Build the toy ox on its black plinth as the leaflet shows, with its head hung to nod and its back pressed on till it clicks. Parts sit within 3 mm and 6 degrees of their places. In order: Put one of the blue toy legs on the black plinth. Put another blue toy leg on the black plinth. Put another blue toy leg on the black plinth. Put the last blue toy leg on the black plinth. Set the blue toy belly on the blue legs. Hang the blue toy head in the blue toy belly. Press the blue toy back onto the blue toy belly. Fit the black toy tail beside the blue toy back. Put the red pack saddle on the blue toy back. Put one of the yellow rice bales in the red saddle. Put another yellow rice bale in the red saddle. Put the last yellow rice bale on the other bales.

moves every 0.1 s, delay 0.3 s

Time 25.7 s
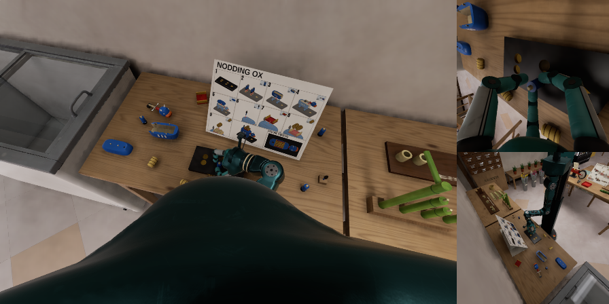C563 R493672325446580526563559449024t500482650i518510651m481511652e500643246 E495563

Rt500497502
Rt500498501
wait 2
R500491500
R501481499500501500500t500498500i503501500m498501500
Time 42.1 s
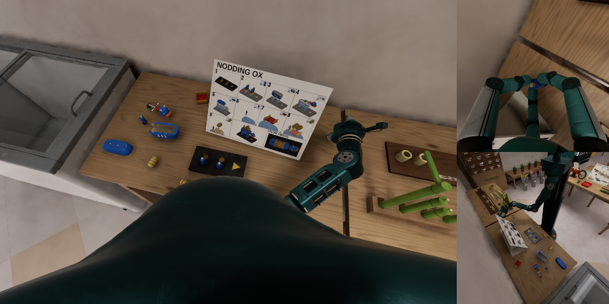C563 R608650347540572557486567427015t500488649i515509651m485508651e531635266 E495563

R505475463496510493500
R504480470497507495500
R503486479498504498500
R502492490
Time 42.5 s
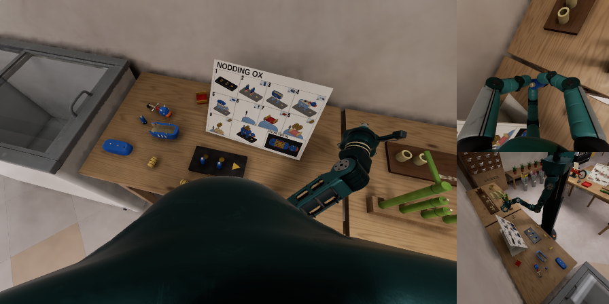C563 R611638330556569546481565426015t500488649i515509651m485508651e524639260 E495563

hold
R500500501500500499500
Rt500500501
R500500500
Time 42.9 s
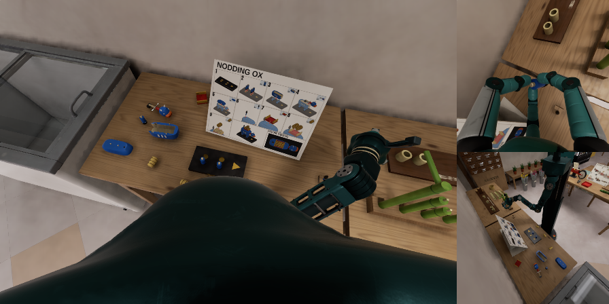C563 R612633322561568541479564426015t500488649i515509651m485508651e524639258 E495563

B500500501
Rt500501499 B496500507
B489500519
R499499500 B481499533
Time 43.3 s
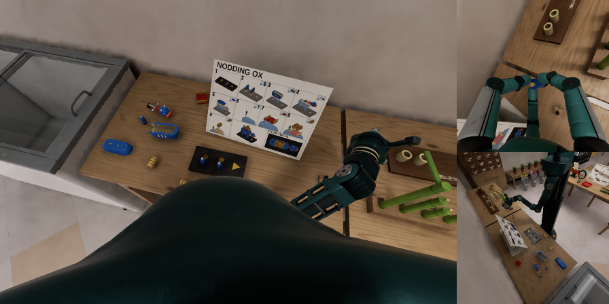C563 R612633322561568541480564426015t500487650i515509651m485508651e523639258 E495563

B474499546
B467498556
R499500499 B462498565
B458497572
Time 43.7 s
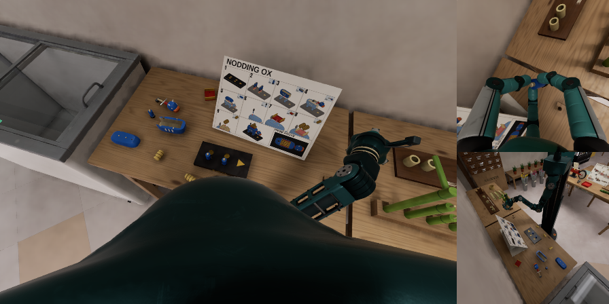C563 R612633322561568541480564425015t500487649i515509651m485508651e523639257 E495563

B457497575
B456497576
B457497573
B460497569
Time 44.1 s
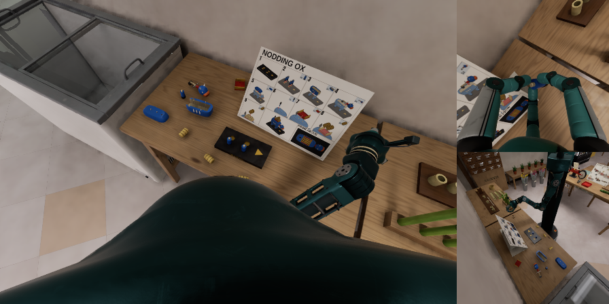C563 R612633322561568541480564426015t500487649i515509651m485508651e523639258 E495563

B464498562
B469498552
R501500501 B475499542
B483499529
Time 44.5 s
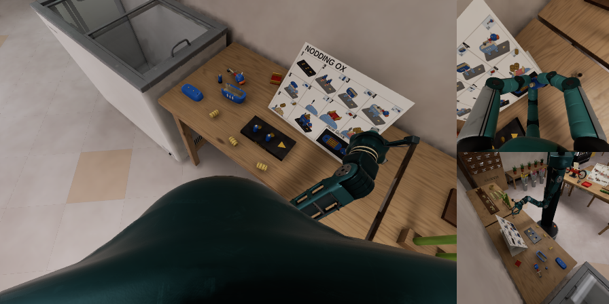C563 R612633323561567541480564426015t500487649i515509651m485508651e524639260 E495563

R501500501 B491499516
R501501501 B499500507
B507500506
B514500512
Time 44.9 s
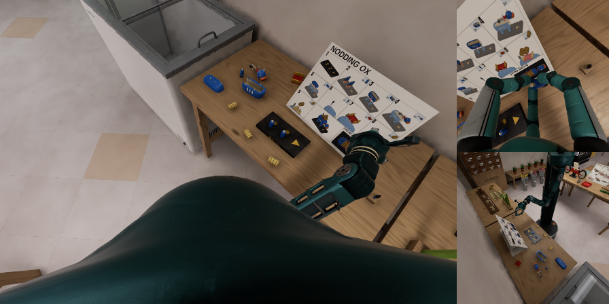C563 R612633323561567541480564426015t500487649i515509651m485508651e523639259 E495563

B522500519
B529500527
B536501533
Rm509495495 B543501539
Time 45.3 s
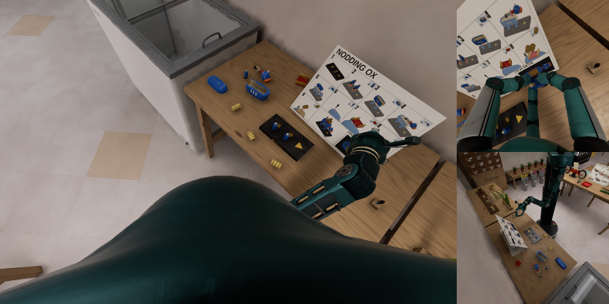C563 R612633322561567542480564426015t500487649i515509651m485508651e523639258 E495563

R499500502 B549502543
B554502547
Ri491495495 B559503551
R499500501 B563503554
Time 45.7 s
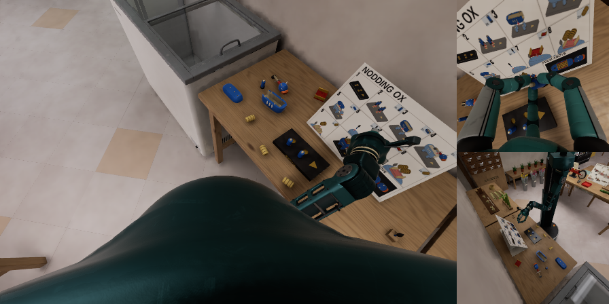C563 R612633322561568541480564426015t500487649i515509651m485508651e524639256 E495563

Rt500500501 B566504557
R499500501 B569504559
B572504560
Rt500501499i491495496m509495496 B573504561
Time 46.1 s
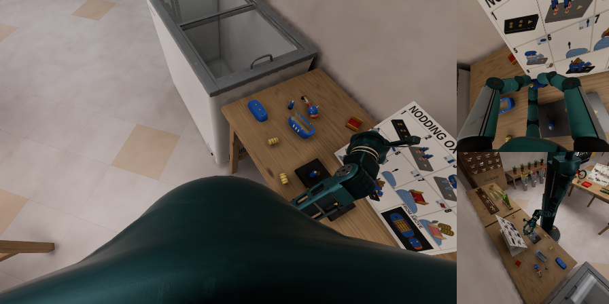C563 R612633322561568541480564426015t500487649i515509651m485508651e523639259 E495563

B573505562
B573505562
B572504559
B570504557
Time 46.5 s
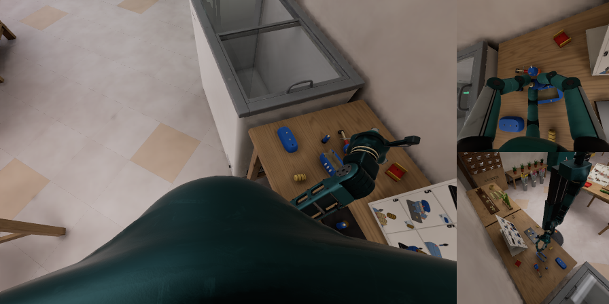C563 R612633322561568541480564426015t500487650i515509651m485508651e524639254 E495563

B567504556
B564504553
B559503548
B555503545
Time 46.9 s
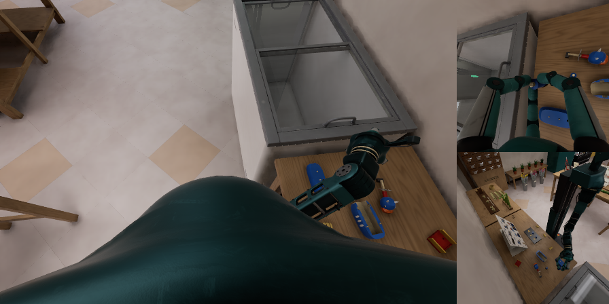C563 R612633322561568541480564426015t500487650i515509651m485508651e524639254 E495563

B549502541
B543502535
B537502530
B530501525
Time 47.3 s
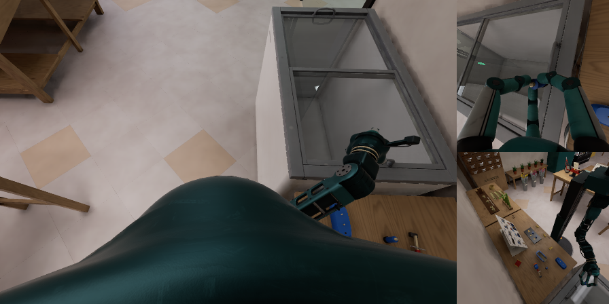C563 R612633322561568541480564426015t500487650i515509651m485508651e524639255 E495563

R500499498m509495495 B523501517
R501499497 B515501512
B508501507
B502501501
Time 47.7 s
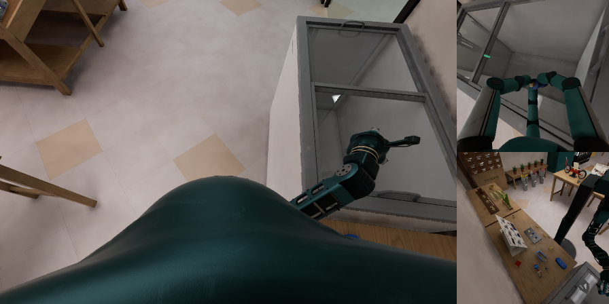C563 R612633322561568541480564425015t500487650i515509651m485508651e524639256 E495563

B500501494
B499501487
B499501479
B500501471
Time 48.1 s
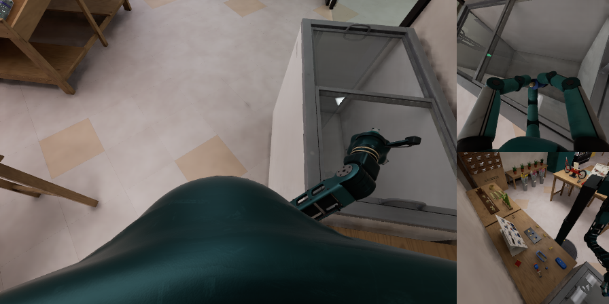C563 R612633322561568541480564426015t500487650i515509651m486508651e523639258 E495563

Ri490495495 B500501463
R501500499t500499500 B500501456
B500501450
Rt500501499i491495496 B501501444
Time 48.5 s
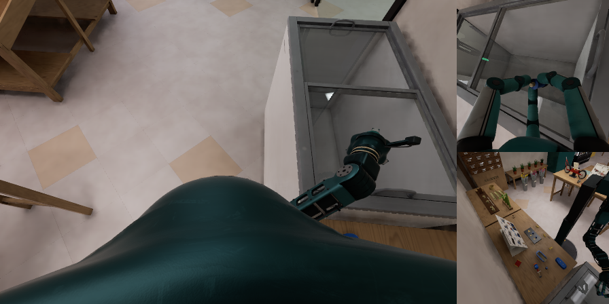C563 R612633322561568541480564426015t500487650i515509651m486508651e523639258 E495563

B500501438
B500501433
B500501429
R500500499 B501501425
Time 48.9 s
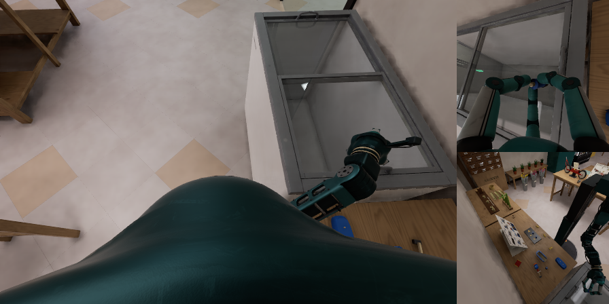C563 R612633322561568541480564426015t500487649i515509651m486508651e523639259 E495563

B501501422
B501501419
R500500500 B501501416
B501501415
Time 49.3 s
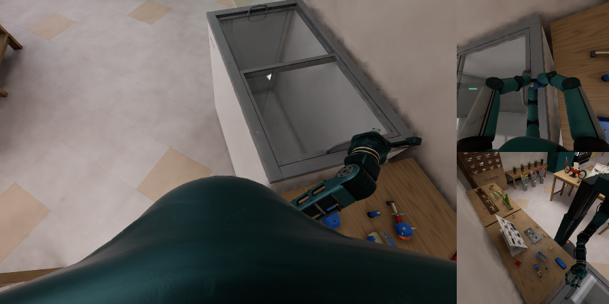C563 R612633322561568541480564426015t500487649i516509651m486508651e523639259 E495563

B501501415
B501501415
B501501415
B501501416
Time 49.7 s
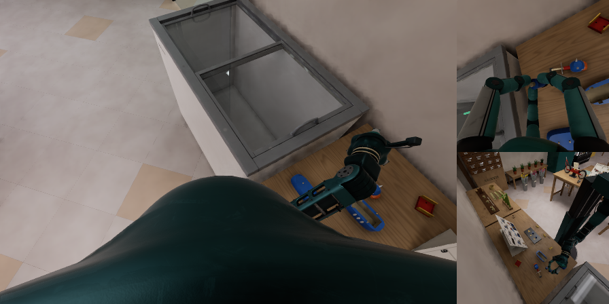C563 R612633322561568541480564426015t500487649i516509651m486508651e522639259 E495563

B501501419
B501501422
B501501425
B501501429
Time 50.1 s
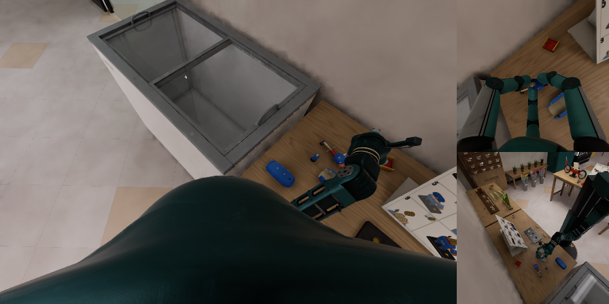C563 R612633322561568541480564426015t500487649i516509651m486508651e523639259 E495563

B501501434
B501501439
B501502445
Rt500501500 B501502450
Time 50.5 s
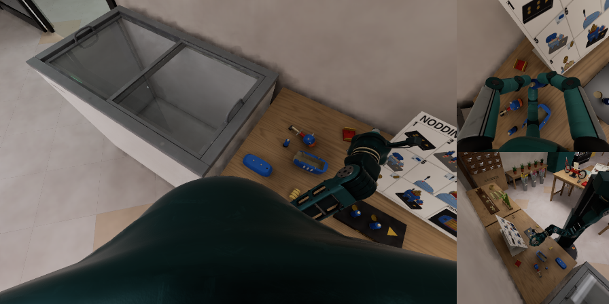C563 R612633322561568541480564426015t500487649i516509651m486508651e523639259 E495563

B501502456
R499500501 B501502463
B501502471
B501502478
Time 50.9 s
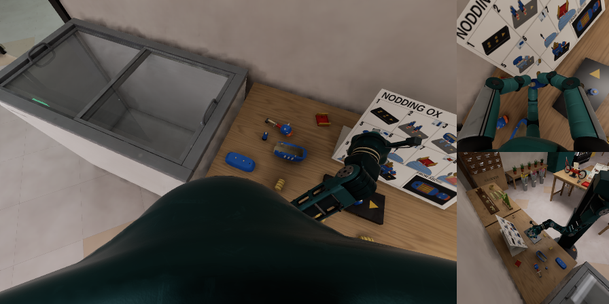C563 R612633322561568541480564426015t500487649i516509651m486508651e523639259 E495563

Rm509495496 B501502486
R499499501 B502502493
hold
hold
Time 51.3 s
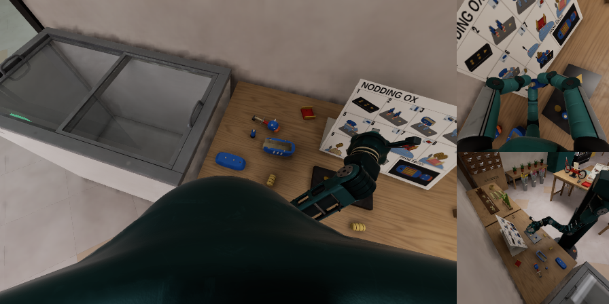C563 R612633322561568541480564426015t500487649i516509651m486508651e523639258 E495563

R500500500
hold
hold
hold
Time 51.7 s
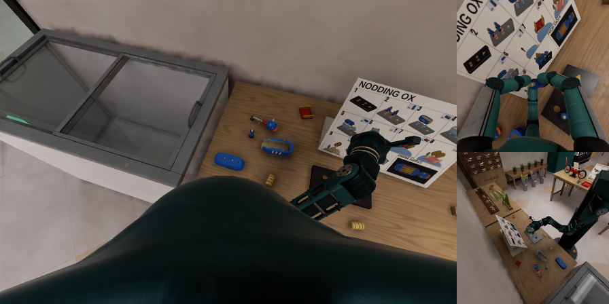C563 R612633322561568541480564426015t500487649i516509651m486508651e524639258 E495563

B500500500
E489499
E465497
E432494
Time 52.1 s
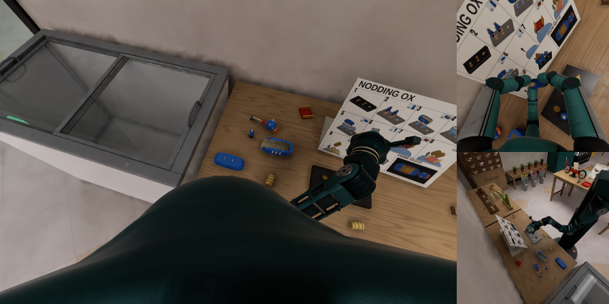C563 R612633322561568541480564426015t500487649i516509651m486508651e523639258 E495563

E400492
E374489
E361488
E361488
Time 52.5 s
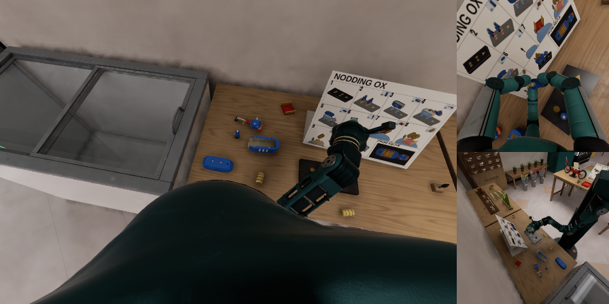C562 R595633339553568551493564423015t500487649i516509651m486508651e519640261 E486562

E375490
E401492
E437495
hold
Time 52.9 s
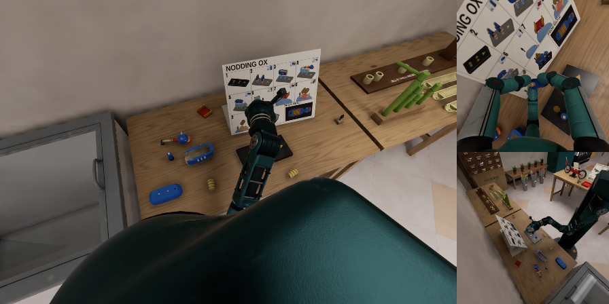C560 R532634371522568570531564429015t500487649i516509651m486508651e503640266 E457560

Rm509496495
hold
Rm509496495
Rm509496496
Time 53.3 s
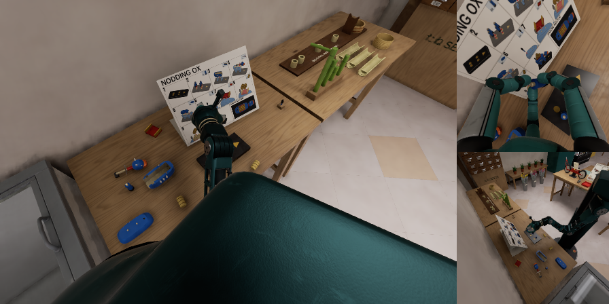C558 R483634372496568574553564444015t500487649i516509651m486508651e492641264 E437558

Rm509496496
Rm509496496
R500497498499499501500i491496496m509496496
R500495494498498503500i491496496m509496496
R501504488497496506500i491496496m509496496
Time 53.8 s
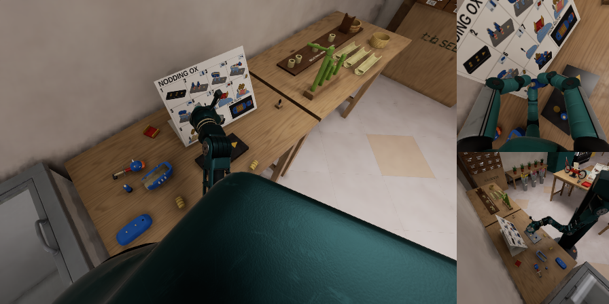C558 R482634372496568574553564445015t500487649i516509651m486508651e491641264 E436558

R501517482495494509500i491496496m509496496
R501527478494493511500i491496496m509496496
R501533476493492512500i491496496m509496496
R501537476493492513500i491496496m509496496
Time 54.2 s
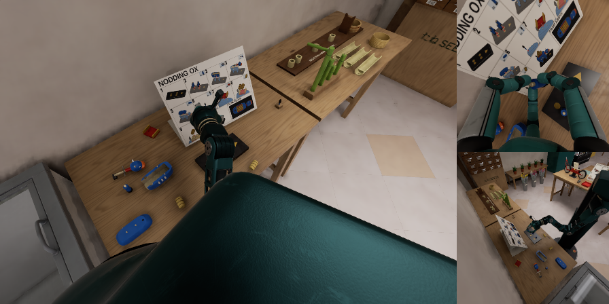C558 R482633370492569572553564445015t500487649i516509651m485508651e492641263 E436558

R501538479494492513500i491496496m509496496
R501538484495494510500i491496496m509496496
R501538490496496507500i491496496m509496496
R500532495i491496496m509496496
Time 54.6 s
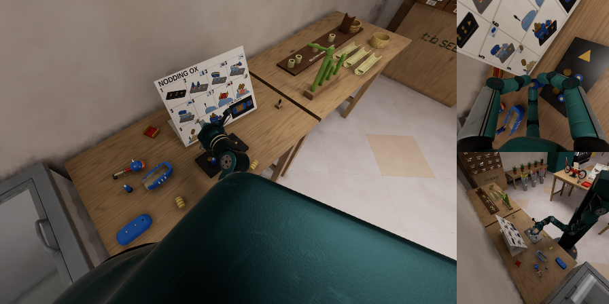C558 R482648359470572563547568444015t500487649i516509651m485508651e494643254 E436558

R500524498i491496496m509496496
R500513500i491496496m509496496
R500505500i491496496m509496496
Ri491496496m509496496
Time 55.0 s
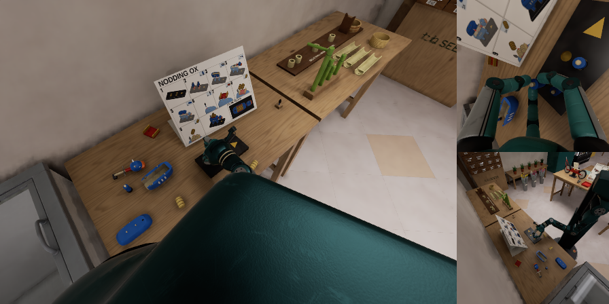C558 R482663354458571557543570443015t500488649i516509651m485508651e494644249 E436558

Ri491496496m509496496
Ri491496496m510496496
R499502499i491496496m510496496
R499506499500499499500i491496495m509496495
R499508499i490496495m509496495
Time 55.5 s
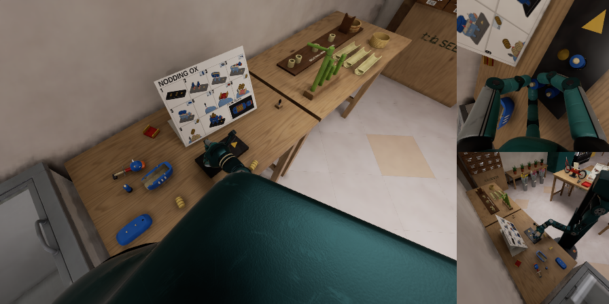C558 R482667354459571557543570443015t500487649i516509651m485508651e494644249 E436558

R500508500500500499500i491496495m509496495
R500508500i491496496m509496496
R500507500i491496496m509496495
R500505499i491496496m509496495
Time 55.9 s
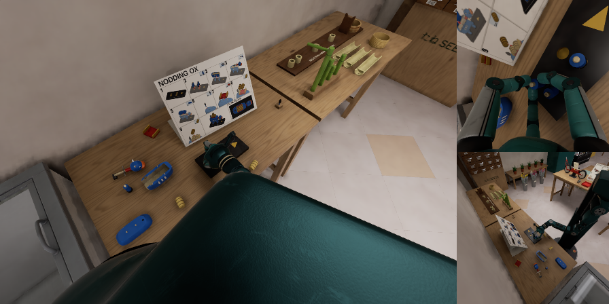C558 R481669354459572556544570443015t500487649i515509651m486508651e494644249 E436558

R501505500i491496496m509496495
Ri491496496m509496496
Ri491496496m509496496
Ri492497497m508497497
